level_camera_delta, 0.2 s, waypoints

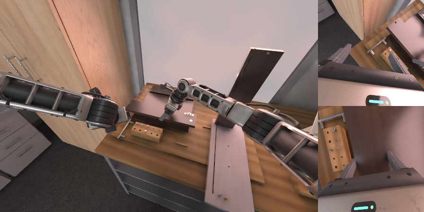R 29 462 472, -42 89 15, 31 -1 95, 87. L -189 369 327, -26 78 57, 93 5 36, 110. Base. Camera 540, 0 66 75, 100 0 0

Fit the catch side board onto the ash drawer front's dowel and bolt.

R498447496501497508479 L507498497486511501501 B500500500
